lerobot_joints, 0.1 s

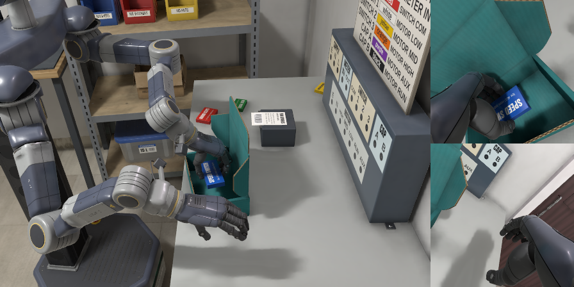R joints 57 48 -37 88 47 -70 -14, 599 -388 923, 34 4 -94, 93 11 34, 70, tips 15 4 124, 21 89 125, 4 89 126, -12 90 122, -28 92 108. L joints -20 88 -92 55 53 -90 94, 541 -148 877, -1 0 -100, -95 -32 0, 45, tips 15 -16 125, 21 -76 126, 4 -76 126, -12 -75 122, -27 -76 109. Torso joints 486. Base. Camera 676 -961 1614, -12 78 -61, 99 12 -4
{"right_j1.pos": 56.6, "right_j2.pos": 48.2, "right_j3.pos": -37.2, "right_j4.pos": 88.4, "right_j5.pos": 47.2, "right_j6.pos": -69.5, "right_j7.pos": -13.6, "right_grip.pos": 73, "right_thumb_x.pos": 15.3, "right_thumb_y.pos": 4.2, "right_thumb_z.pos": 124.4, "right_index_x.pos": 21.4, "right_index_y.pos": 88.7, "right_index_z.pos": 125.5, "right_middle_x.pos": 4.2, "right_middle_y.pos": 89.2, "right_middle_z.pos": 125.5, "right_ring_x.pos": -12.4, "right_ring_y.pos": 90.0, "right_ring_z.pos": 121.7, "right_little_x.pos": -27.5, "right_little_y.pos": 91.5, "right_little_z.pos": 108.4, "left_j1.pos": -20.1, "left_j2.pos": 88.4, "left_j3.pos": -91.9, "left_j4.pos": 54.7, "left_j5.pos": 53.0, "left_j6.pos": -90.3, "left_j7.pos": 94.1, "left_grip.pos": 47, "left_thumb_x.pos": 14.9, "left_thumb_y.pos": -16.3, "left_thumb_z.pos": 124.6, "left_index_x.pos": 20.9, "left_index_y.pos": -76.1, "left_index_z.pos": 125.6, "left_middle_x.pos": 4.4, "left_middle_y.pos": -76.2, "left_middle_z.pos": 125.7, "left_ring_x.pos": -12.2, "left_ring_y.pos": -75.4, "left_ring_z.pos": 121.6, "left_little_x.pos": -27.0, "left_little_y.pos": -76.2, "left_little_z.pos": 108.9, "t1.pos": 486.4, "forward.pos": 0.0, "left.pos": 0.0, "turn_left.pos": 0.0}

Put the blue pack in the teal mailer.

{"right_j1.pos": 56.7, "right_j2.pos": 48.2, "right_j3.pos": -37.2, "right_j4.pos": 88.4, "right_j5.pos": 47.2, "right_j6.pos": -69.5, "right_j7.pos": -13.6, "right_grip.pos": 72, "right_thumb_x.pos": 15.3, "right_thumb_y.pos": 4.0, "right_thumb_z.pos": 124.3, "right_index_x.pos": 21.5, "right_index_y.pos": 88.8, "right_index_z.pos": 125.5, "right_middle_x.pos": 4.2, "right_middle_y.pos": 89.4, "right_middle_z.pos": 125.5, "right_ring_x.pos": -12.4, "right_ring_y.pos": 89.8, "right_ring_z.pos": 121.7, "right_little_x.pos": -27.6, "right_little_y.pos": 91.4, "right_little_z.pos": 108.4, "left_j1.pos": -20.9, "left_j2.pos": 84.5, "left_j3.pos": -92.9, "left_j4.pos": 52.7, "left_j5.pos": 50.3, "left_j6.pos": -87.1, "left_j7.pos": 95.2, "left_grip.pos": 31, "left_thumb_x.pos": 14.6, "left_thumb_y.pos": -31.1, "left_thumb_z.pos": 122.6, "left_index_x.pos": 21.1, "left_index_y.pos": -67.5, "left_index_z.pos": 124.4, "left_middle_x.pos": 4.7, "left_middle_y.pos": -72.7, "left_middle_z.pos": 125.1, "left_ring_x.pos": -11.8, "left_ring_y.pos": -72.6, "left_ring_z.pos": 120.8, "left_little_x.pos": -27.0, "left_little_y.pos": -76.0, "left_little_z.pos": 108.9, "t1.pos": 486.4, "forward.pos": 0.0, "left.pos": 0.2, "turn_left.pos": 0.0}
